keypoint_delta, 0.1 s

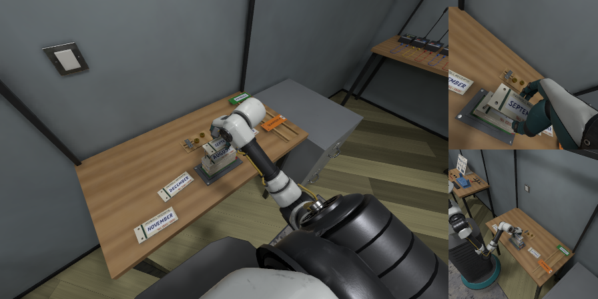R 3 510 469, 1 100 2, -62 -1 79, 52, tips 15 12 125, 24 79 126, 6 79 125, -10 43 56, -22 42 51. Base. Head -34 49. Camera 661, 2 77 64, 100 -3 0

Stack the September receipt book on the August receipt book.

R490503494494500513513500490t501513499i500494499m500495500r500500500l500500500 B500500500 E500500
